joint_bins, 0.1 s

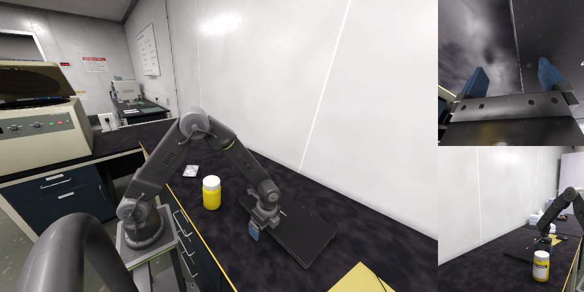R joints 19 33 107 1 37 -114, 392 -183 38, 4 0 -100, 100 8 4, 94. Camera 65 -420 567, 44 78 -44, 87 -49 0

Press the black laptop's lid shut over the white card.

128 129 128 128 127 128 254
